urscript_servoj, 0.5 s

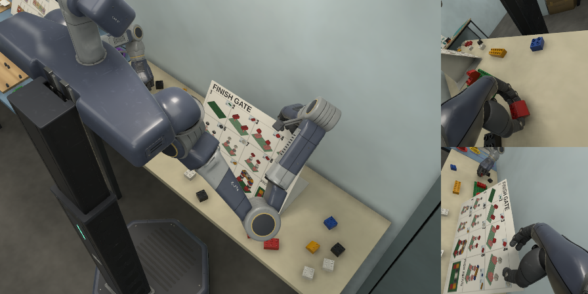R joints 77 53 -54 101 85 -102 -47, 403 -320 310, 0 0 -100, 50 87 0, 42, tips 15 18 124, 24 75 125, 6 75 125, -10 40 66, -22 39 59. L joints 62 49 -81 46 80 -95 -136, 381 373 19, 0 0 -100, 50 87 0, 27, tips 15 -24 124, 24 -66 126, 6 -67 125, -10 -40 65, -21 -39 59. Torso joints 684. Base. Camera -324 -727 1328, 44 41 -80, 68 -73 -1
servoj([1.3387, 0.9331, -0.9485, 1.7579, 1.4850, -1.7819, -0.8137]) # right
rq_move(142) # right
set_thumb([0.015, 0.018, 0.124]) # right
set_index([0.024, 0.075, 0.125]) # right
set_middle([0.006, 0.075, 0.125]) # right
set_ring([-0.010, 0.040, 0.066]) # right
set_little([-0.022, 0.039, 0.059]) # right
servoj([1.0832, 0.8602, -1.4120, 0.8005, 1.3978, -1.6497, -2.3821]) # left
rq_move(183) # left
set_thumb([0.015, -0.024, 0.124]) # left
set_index([0.024, -0.066, 0.126]) # left
set_middle([0.006, -0.067, 0.125]) # left
set_ring([-0.010, -0.040, 0.065]) # left
set_little([-0.021, -0.039, 0.059]) # left
set_torso([0.684])
set_base([0.000, 0.000, 0.0000])

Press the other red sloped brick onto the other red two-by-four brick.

servoj([1.3392, 0.9322, -0.9491, 1.7575, 1.4843, -1.7817, -0.8148]) # right
set_little([-0.021, 0.039, 0.059]) # right
servoj([1.1696, 0.8467, -1.4037, 0.9897, 1.4356, -1.6731, -2.1568]) # left
rq_move(225) # left
set_thumb([0.019, -0.057, 0.112]) # left
set_index([0.022, -0.048, 0.119]) # left
set_middle([0.005, -0.052, 0.119]) # left
set_ring([-0.010, -0.040, 0.060]) # left
set_little([-0.020, -0.040, 0.054]) # left
set_base([0.000, 0.000, 0.0001])
